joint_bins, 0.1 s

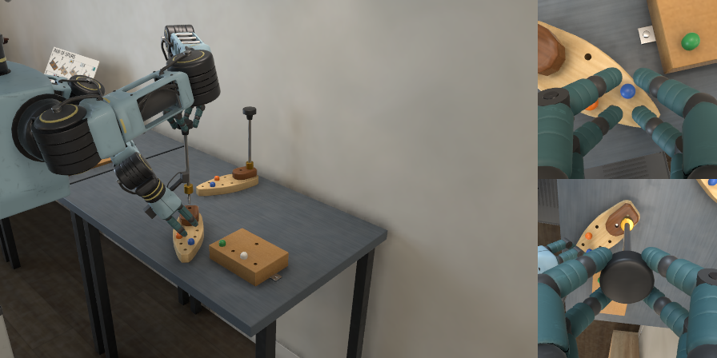R joints 102 5 -93 67 -79 93 -127, 508 24 310, -1 0 -100, 99 17 -1, 22, tips 19 -19 130, 19 19 130, -19 19 130, -19 -19 130. L joints 75 3 -112 101 -144 76 11, 408 -87 86, 53 -12 -84, -23 -97 0, 8, tips 19 12 131, 19 -12 131, -19 -12 131, -19 12 131. Torso joints 768. Base. Camera -271 -1000 764, 66 61 -44, 68 -73 1

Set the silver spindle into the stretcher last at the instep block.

128 128 128 128 127 128 128 15 128 128 128 128 128 128 128 128 128 128 128 128 128 128 128 128 128 128 128 19 128 128 128 128 128 128 128 128 128 128 128 128 128 128 128 128
